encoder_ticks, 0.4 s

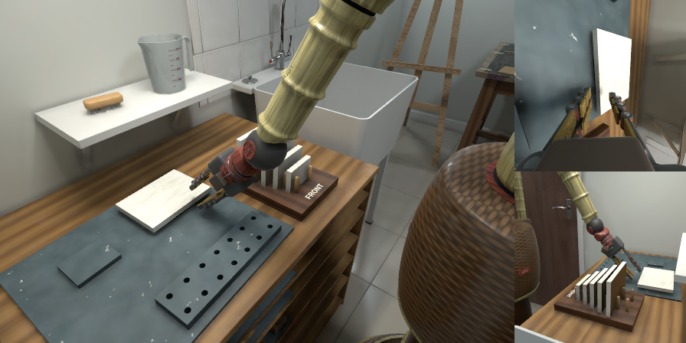R joints -33 7 87 61 -139 22 66, 616 295 807, 69 15 -71, 69 15 71, 38. Torso joints 260. Base. Camera 42 613 1310, 62 -55 -56, -67 -75 -1
1675,2124,3033,2740,468,2304,2798,38,260,0,0,2048

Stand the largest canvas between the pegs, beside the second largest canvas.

1688,2176,3026,2688,451,2293,2800,38,260,0,0,2048
